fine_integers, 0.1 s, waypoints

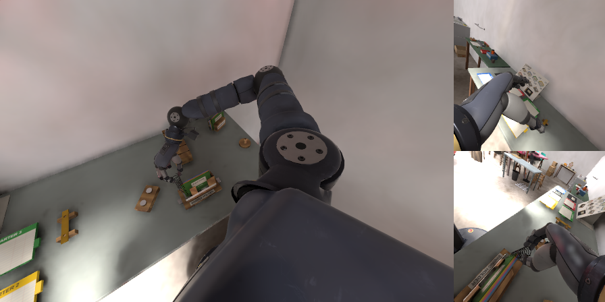R 408 -194 980, -24 10 -97, 18 98 6, 18, tips 15 30 124, 24 63 125, 6 62 125, -10 40 64, -21 39 58. L 360 399 1289, 66 -62 -43, -73 -66 -17, 96, tips 15 12 123, 21 -106 124, 4 -106 125, -13 -107 122, -28 -104 102. Base. Head -57 52. Camera 91 -64 1491, 34 -52 -78, -84 -54 0
40797,-19362,97962,-2526,-28765,-1136,1773,1491,2955,12416,2362,6254,12532,606,6202,12541,-962,4015,6427,-2131,3896,5762,35980,39944,128862,21593,-11089,14769,9600,1501,1195,12310,2111,-10563,12425,399,-10617,12531,-1256,-10691,12154,-2816,-10435,10223,0,0,0,-9976,9024

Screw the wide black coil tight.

40764,-19334,98027,-7511,-27840,-526,273,1638,4049,12055,2258,5742,12365,598,5515,12253,-962,4015,6127,-2031,3996,5462,36009,39903,128843,21602,-11090,14769,9600,1500,1195,12310,2111,-10563,12425,399,-10616,12531,-1257,-10691,12154,-2816,-10435,10223,2,0,1,-9958,9014
